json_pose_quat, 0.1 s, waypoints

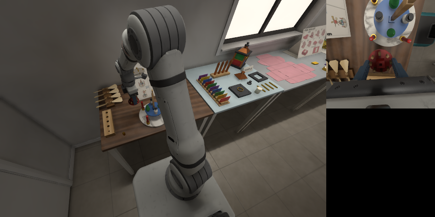R 543 109 184, 0 1 -100, -99 -15 0, 57. Base. Camera -5 123 728, 59 -22 -78, -36 -93 0
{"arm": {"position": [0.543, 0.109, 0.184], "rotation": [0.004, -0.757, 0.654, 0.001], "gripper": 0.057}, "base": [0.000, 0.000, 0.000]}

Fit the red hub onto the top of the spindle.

{"arm": {"position": [0.534, 0.045, 0.267], "rotation": [0.001, -0.711, 0.703, -0.001], "gripper": 0.049}}
